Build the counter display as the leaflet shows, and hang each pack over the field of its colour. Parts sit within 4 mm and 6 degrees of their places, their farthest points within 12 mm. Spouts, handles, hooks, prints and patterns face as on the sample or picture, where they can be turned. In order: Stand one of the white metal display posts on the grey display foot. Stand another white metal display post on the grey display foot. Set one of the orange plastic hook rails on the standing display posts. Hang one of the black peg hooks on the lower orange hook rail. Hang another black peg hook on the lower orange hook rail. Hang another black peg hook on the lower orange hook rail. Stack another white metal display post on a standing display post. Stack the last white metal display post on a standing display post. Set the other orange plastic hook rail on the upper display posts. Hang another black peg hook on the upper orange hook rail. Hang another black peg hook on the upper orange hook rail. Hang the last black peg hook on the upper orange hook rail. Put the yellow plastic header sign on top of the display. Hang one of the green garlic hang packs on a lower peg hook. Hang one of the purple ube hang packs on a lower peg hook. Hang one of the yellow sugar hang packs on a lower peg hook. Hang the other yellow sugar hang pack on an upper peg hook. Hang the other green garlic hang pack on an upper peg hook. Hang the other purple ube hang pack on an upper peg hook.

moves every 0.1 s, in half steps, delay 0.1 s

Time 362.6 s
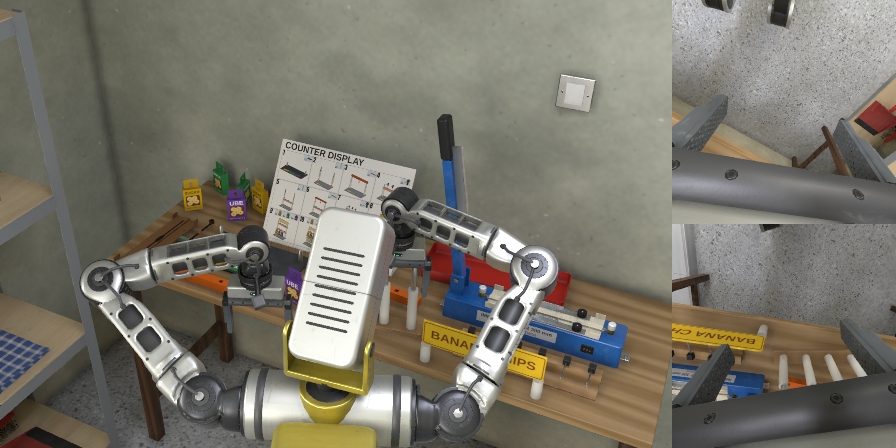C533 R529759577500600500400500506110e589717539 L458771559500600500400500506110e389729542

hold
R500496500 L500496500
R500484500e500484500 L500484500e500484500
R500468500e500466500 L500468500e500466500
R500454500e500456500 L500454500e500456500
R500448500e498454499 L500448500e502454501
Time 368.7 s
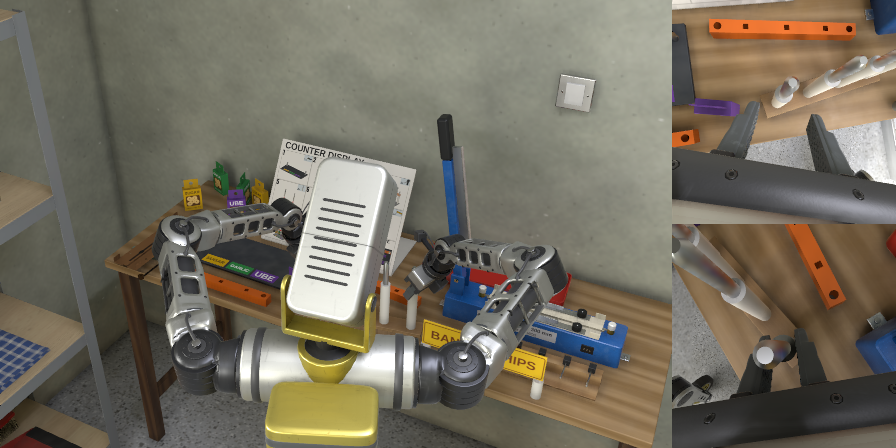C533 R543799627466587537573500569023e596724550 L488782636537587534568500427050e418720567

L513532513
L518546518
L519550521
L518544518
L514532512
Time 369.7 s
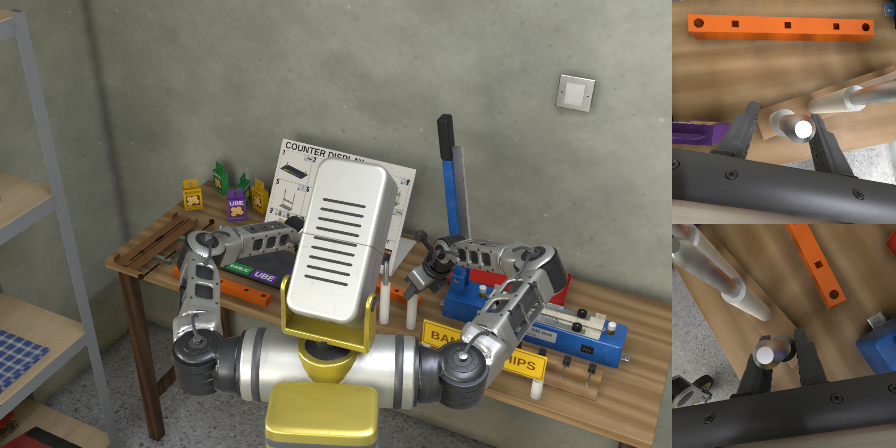C533 R543799627466587536573500569023e596724550 L495798642537587534568500427050e429732571

L498500499500498500460
L500500500500498500460
L500500500500500500467
hold
hold
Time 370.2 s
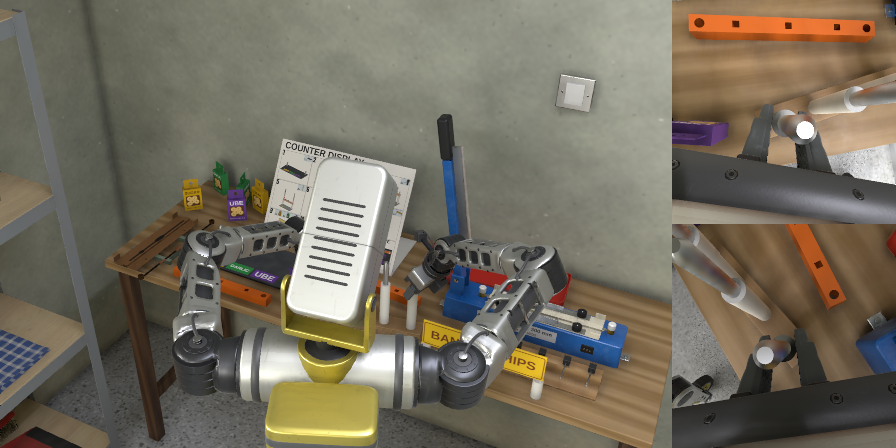C533 R543799627466587536573500569023e596724550 L495798642536587534569500427023e429732571

hold
R500482500 L500482500
R500462500 L500462500
R498446499 L500446500
R494442495500502500500e501464489 L494444495
R473450482500522500500e482432491 L472456479502492501500
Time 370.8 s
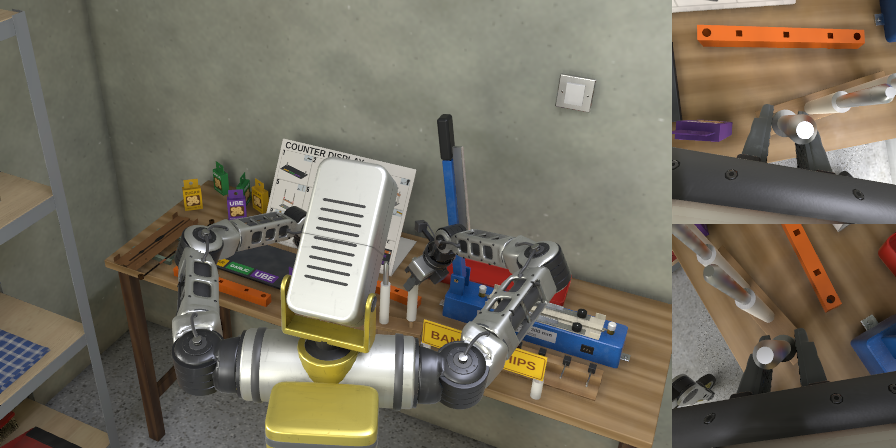C533 R543790627466587537573500568023e597721548 L495790642536587534569500427023e428728571

R451462464500542500500e459406493 L448472461500484500500
R444468456500550500500 L441482453500482500500
R444472454497550501500 L445488457500484500500
R448478456497552501500e423428497 L451492460498484499500
R452488458500556500500e435460505 L457492465498486499500
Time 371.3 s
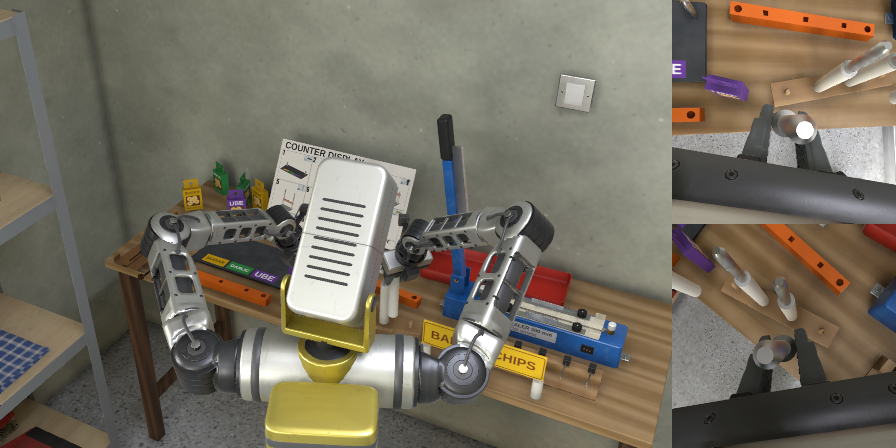C533 R528780616485587547595500530023e580694546 L480783631531586540579500439023e411716563

R454496462500558500500e450492515 L467494472500490500500
R471510477501548503500e469514522 L481498484e488486488
R491522491501534503500e486526524 L493500496499498502500
R501516498499520502500e496520516
R502506501
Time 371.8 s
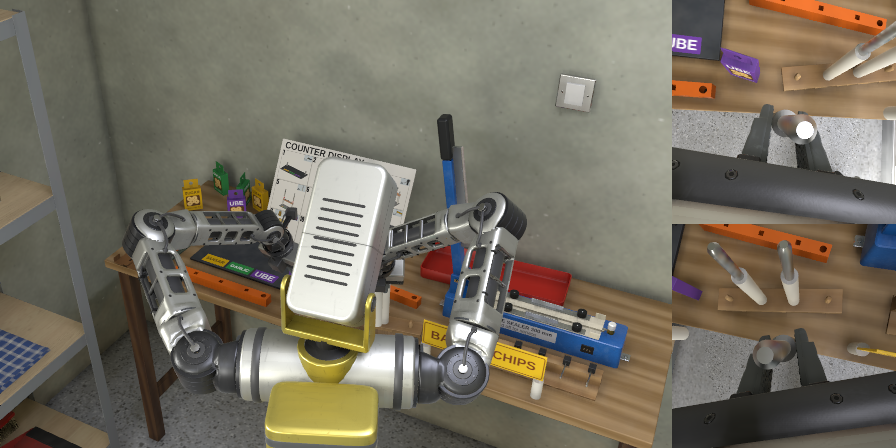C533 R522783610504587550600500493023e572696551 L475783627528587541582500443023e407712561

hold
hold
hold
B502500504
B505500511
B508500519
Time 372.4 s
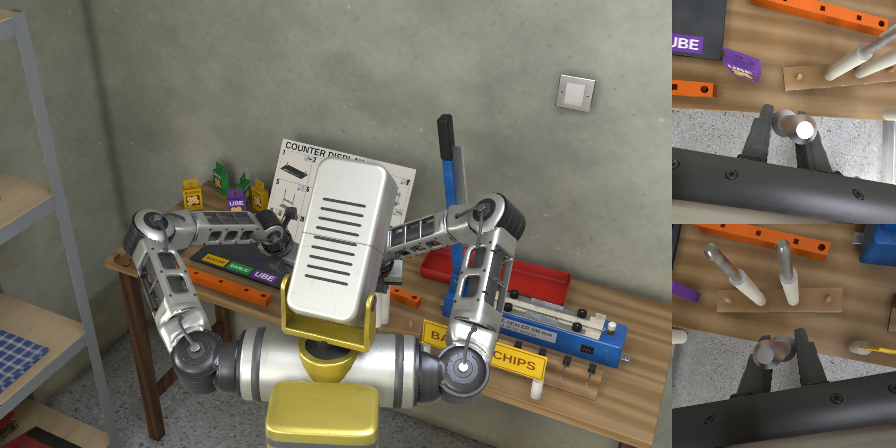C533 R520783612503587550600500494023e571697553 L473783627528587542583500444023e406712560

B511500528
R498498499 L498498499 B515501536
B518501543
R497500501 L497500501 B521501549
B524501556
